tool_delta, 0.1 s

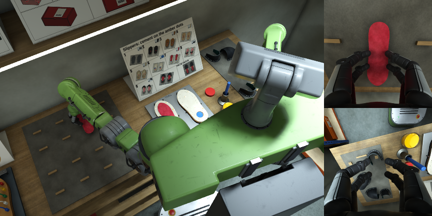R 450 1009 844, 0 100 0, -94 0 -33, 32, tips 19 -24 147, 18 24 147, -18 24 147, -18 -24 147. L -391 1158 690, 0 100 0, -86 0 -51, 31, tips 19 23 146, 18 -24 146, -18 -29 146, -18 30 147. Base. Camera 1192, 0 84 54, 100 0 0

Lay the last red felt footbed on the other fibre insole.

R500500500500500500501i500500500m500500500r500500500 L507484482500500500485t500492497i500513496m500514496r500484495 B500500500
